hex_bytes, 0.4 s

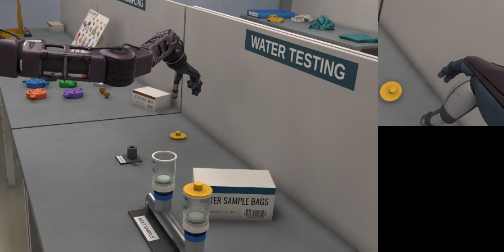R 10 429 1464, -1 100 -1, 78 1 62, 66, tips 13 0 104, 20 79 105, 5 79 105, -9 33 56, -18 33 50. Base. Camera 607, 2 35 94, 100 -5 0

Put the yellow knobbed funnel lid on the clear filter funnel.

A318E8BC07EF8048022D8800800800800800800800800800800800800800800800800800800
